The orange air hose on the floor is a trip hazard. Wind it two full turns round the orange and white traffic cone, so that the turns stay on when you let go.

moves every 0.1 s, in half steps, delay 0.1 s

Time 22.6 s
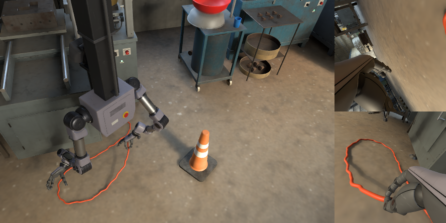C546 R441949579507596474400505494043t521551618i522568627m505650606r480641601l456620587e508848565 L321939480525533409597486521096t515512623i526395624m505394625r484394622l460398603e380869481

R500434500498500503500
R501446498
R499460497
R498480499
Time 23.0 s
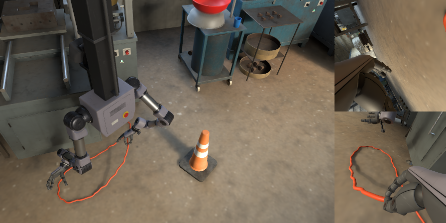C546 R441937579505596473400504494043t521551618i522568627m505650606r480641601l456620587e516841566 L321939480525533409597486521096t515512623i526395624m505394625r484394622l460398603e380869481

hold
hold
hold
hold
Ri499494500m500490508r501489510l501497504
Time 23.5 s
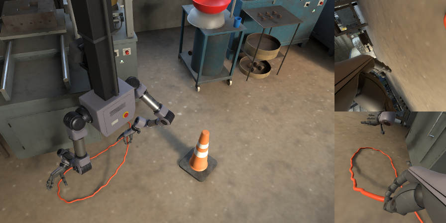C546 R440937579505596473400504494043t521551618i522568627m505650606r480641601l456620587e516841566 L321939480525533409597486521096t515512623i526395624m505394625r484394622l460398603e380869481

Ri499487497m500488510
Rm500488510r501489509l501497504
Ri499487496m500487508r501488508l502491508
Ri499487496m500487508r501487507l502491508
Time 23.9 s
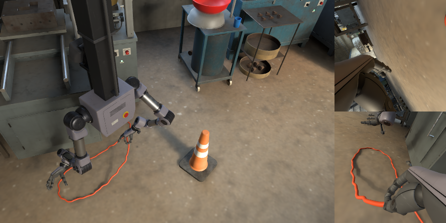C546 R441937579505596473400504494031t521552618i522560625m505634619r482627613l457615594e516841566 L321939480525533409597486521096t515512623i526395624m505394625r484394622l460398603e380869481

Rt501504498i499487495m500486507r501487507l502491507
Rt502508496i499487495m500486506r501487506l502490506
Rt501507497m500486505r501487505l502490506
Rt501506498i499487495m500486504r501486504l502489505
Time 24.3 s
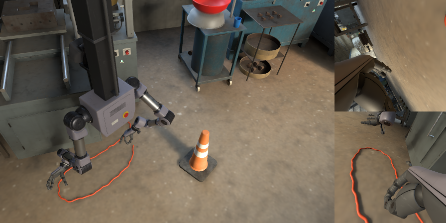C546 R441937579505596473400504494021t521551618i521559625m505615627r484609622l460601603e516841566 L321939480525533409597486521096t515512623i526395624m505394625r484394622l460398603e380869481

Rt501506498m500485503r501486503l502489505
Rm500485503r501486502l502489504
Ri499487495m500485502r501486502l502489503
Rm500485501r501486501l502489503
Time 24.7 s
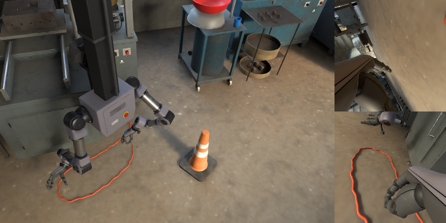C546 R441937579505596473400504494011t521551619i521559625m505596631r485590625l464587609e516841566 L321939480525533409597486521096t515512623i526395624m505394625r484394622l460398603e380869481

Ri499487495m500485500r501486500l502488502 B498499496
Rm500486499r501486499l502488501 B495498489
Rm500486498r501486498l502488500 B492496481
Ri499487495m500486497r501487497l502488500 B489494473
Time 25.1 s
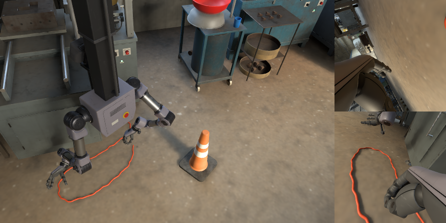C546 R443937578504596472400504497001t521552619i522559625m505577630r487572625l467571611e519841562 L321939482522533408597486518096t515512623i526395624m505394625r484394622l460398603e380869482

Rm500486496r501487497l502489499 B486493465
Rm500487496r501487496l502489498 B483492458
Rm500487495r501488495l502489498 B480491451
Rm500487494r501488494l502489497 B478490445
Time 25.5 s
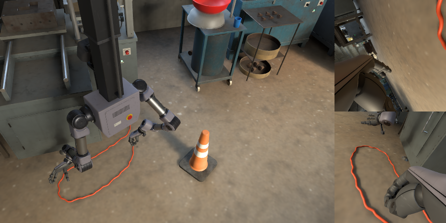C546 R456937573501596472401504510000t521552619i522559625m505559625r489555620l470557609e528841548 L323939493511533406599486506096t515512623i526395624m505394625r484394622l460398603e381869485

Ri499487495m500488493r501488494l502489496 B476489438
Rm500488493r501489493l502490496 B474488434
Rm500489492r501489493l502490495 B471487429
Rm500490492r501490492l502490494 B469486426
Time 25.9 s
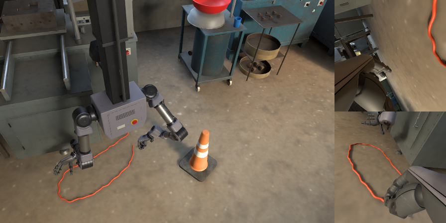C546 R474937562495596472404504529000t521552619i522559625m505542616r490540611l473543604e540841523 L327939510492533406598486486096t515512623i526395624m505394625r484394622l460398603e383869490

Rm500490491r501491491l502491494 B468486422
Rm500491491r501491491l502491493 B468486420
Rm500492490r501492491l502492493 B467486419
Rm500493490r500493490l501494494 B466485417
